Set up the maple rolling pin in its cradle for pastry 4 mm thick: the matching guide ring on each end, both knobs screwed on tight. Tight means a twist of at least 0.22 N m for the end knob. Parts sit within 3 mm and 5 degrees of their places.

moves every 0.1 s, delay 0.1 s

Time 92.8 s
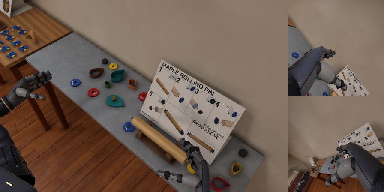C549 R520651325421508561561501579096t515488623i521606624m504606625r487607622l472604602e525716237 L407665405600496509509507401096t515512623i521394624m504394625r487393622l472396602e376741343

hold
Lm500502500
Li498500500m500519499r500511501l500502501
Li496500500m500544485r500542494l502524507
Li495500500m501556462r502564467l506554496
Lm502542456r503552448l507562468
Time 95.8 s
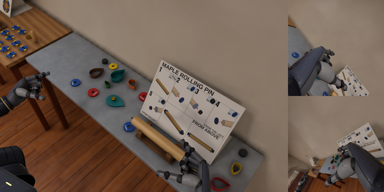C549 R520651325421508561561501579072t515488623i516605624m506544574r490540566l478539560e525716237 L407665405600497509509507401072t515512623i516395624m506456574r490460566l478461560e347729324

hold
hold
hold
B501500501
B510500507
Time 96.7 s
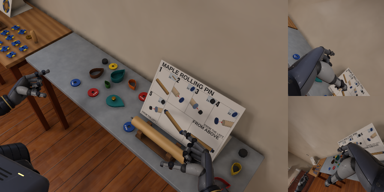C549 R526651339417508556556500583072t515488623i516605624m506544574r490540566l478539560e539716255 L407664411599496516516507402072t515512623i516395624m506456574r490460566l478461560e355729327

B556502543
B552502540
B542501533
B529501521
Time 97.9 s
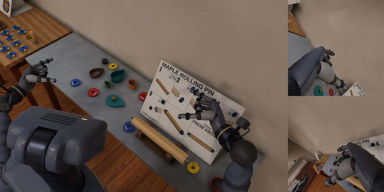C549 R536651373410508542542501591072t515488623i516605624m506544574r490540566l478539560e560716288 L408665426595496530531507405072t515512623i516395624m506456574r490460566l478461560e368729334

R497502501500499497500t500507501i499493501 L500502502501501503500t500493501i500507501
R494505504500498492500t500512501i499489501 L500505506502501508500t500488501i500511501
R487509507501497485500t500512501i500488501 L498510511504502516500t500488501i500512501
R480514510502496479500t500508501i500494501 L497515515506504522500t500492501i500506501
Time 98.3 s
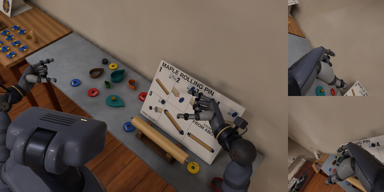C549 R534653374410515541541497591059t515497624i515596625m506544574r490540566l478539560e561715289 L408666428596504529529512405058t515503624i516404625m506456574r490460566l478461560e365727337

R473519513502495473500t500511501i501489501m500500499r500500499l501500499 L497520519507505527500t500489501i500512501m500500499r500500499l501500499
R468524515502494470500t500503500i500496500m501500500r500499500l501500500 L498524523508505530500t500497500i500504500m500501500r500499500l501500500
R466527516502494469500t500502499 L498526525509505531500t500498499m500500501
R465528517502494469500t500502500i500498500r500500501 L498527525509505531500t500498500i500502500m500500501
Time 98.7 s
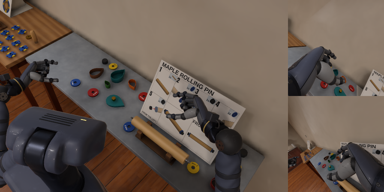C549 R522663379420549534528480594045t515505625i515587626m506544574r490540566l479539559e563710294 L407677436589539525512531406045t515495625i516413626m506457574r490460566l479461560e358721345

R465529517502494469500t501517499i501483499m500500498r500501498l500500498 L499527524508505531500t500483499i500517499m500500498r500500498l500500498
R465530516502494469500t500505500i500495500m499500500r500501500l500500499 L500528524508505531500t500495500i500505500m500500499r500501500l500500499
R466531516502494470500t500497500i500505500l500500501 L501528524509505531500t500503500i500495500l500501500
R466531516502494470500i499511500r500500501l500500501 L501528524509505531500m500500501r500500501l500500501
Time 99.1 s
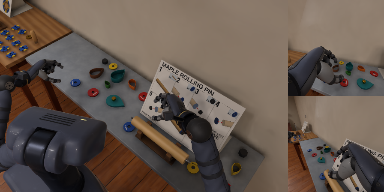C549 R508677386448580530507469595032t516514624i516579626m506544573r490540565l479539558e562705303 L406690447564572525487543411032t515486624i516422626m506457573r490460565l479461559e352713353

R466532516502494469500 L501528523509505531500t500506500
R467534516502494469500 L501529523509505531500
R468535516502494469500 L502530523509505531500e490479517
R469537516502494469500 L503530523509505531500
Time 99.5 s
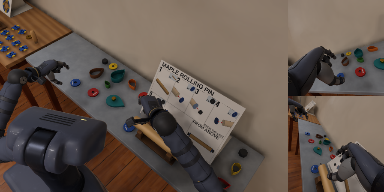C549 R495693394486595529483469593045t515506625i515588625m506544574r490540566l479539559e557700316 L405704458528590533460542419044t515494625i516412626m506457574r490460566l479461560e347705361

R470538516502494470500 L503530523509505531500
R472540516502493470500 L503531523509505530500
R474541515502493469500 L504532523508505530500
R477543515503494470500e475487526 L505532522509505530500
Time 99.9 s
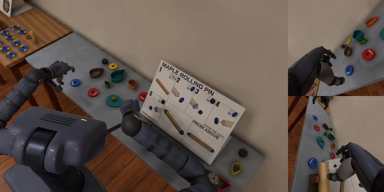C549 R484710401527591532461479590045t515506625i515588625m506544574r490540566l479539559e546696328 L404718469488589544437527427045t515494625i516412626m506457574r490460566l479461560e346698371

R482544514503494471500e475492522 L505532522509505529500
R488544513502494474500e472512512 L505531521508504527500
R494539510501496480500e475528501 L506527519506503521500
R499532507501497487500e481531493 L506521515504503514500
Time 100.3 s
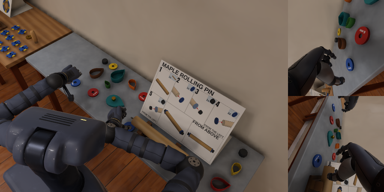C549 R478728407558571539448496585045t515506625i515588625m506544574r490540566l479539559e535699334 L405731479457572555425506434045t515494625i516412626m506457574r490460566l479461560e350692384

R502522504501498493500e490524491 L505513510502502507500
R502512502e495515493 L504507505
R501505501500500500500e499507496 L502503502501500500500
L500501500
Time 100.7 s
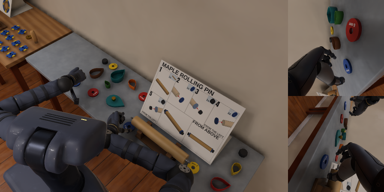C549 R479736409564565541446500584045t515506625i515588625m506544574r490540566l479539559e532706331 L407736483452566558423500436045t515494625i516412626m506457574r490460566l479461560e352691388

L500500500500500500500
hold
hold
L500500499
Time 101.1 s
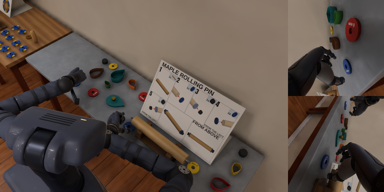C549 R479736409564565540447500585045t515506625i515588625m506544574r490540566l479539559e532706331 L407736483452565558423500436045t515494625i516412626m506457574r490460566l479461560e352691388

hold
R502505501e499506496 L499504501
R504513503e497514491 L496512504
R505518504e497516489 L495518506
R505518505e497515490 L495519506
